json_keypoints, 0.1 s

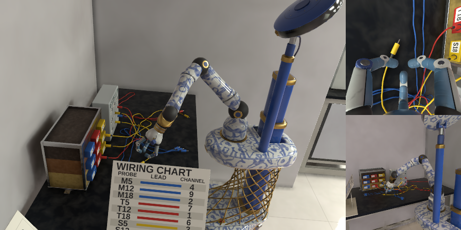R 607 190 41, 51 13 -85, 64 -71 28, 24, tips 0 -21 132, 17 10 132, -17 11 132. Base. Camera 710 1411 990, -17 -85 -50, -99 15 7
{"arm": {"points": [546.2, 174.4, 143.0, 593.1, 205.4, 34.7, 621.6, 173.8, 47.1], "thumb": [0.0, -20.9, 132.4], "index": [17.0, 9.8, 132.4], "middle": [-17.0, 10.5, 132.1]}, "base": [0.0, 0.0, 0.000]}

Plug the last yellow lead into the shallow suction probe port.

{"arm": {"points": [551.3, 176.1, 136.3, 593.1, 213.7, 27.9, 626.2, 186.3, 40.4], "thumb": [0.0, -21.6, 132.2], "index": [17.2, 9.8, 132.3], "middle": [-16.5, 10.2, 132.1]}, "base": [0.1, 0.0, 0.000]}
